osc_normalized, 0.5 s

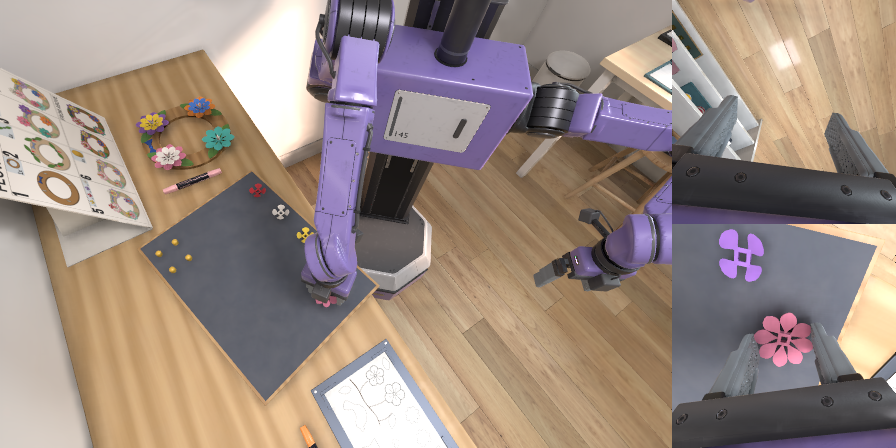R 505 -166 38, 0 0 -100, 22 97 0, 56. L 403 328 89, -1 0 -100, -11 99 1, 94. Base. Camera 721 -151 739, -48 -3 -88, -17 98 6

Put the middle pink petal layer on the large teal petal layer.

[-0.414, -0.579, 0.105, 0.000, -0.009, -0.336, -0.11, 0.000, 0.000, 0.000, 0.000, 0.000, 0.000, -1.00, 0.000, 0.000, 0.000]
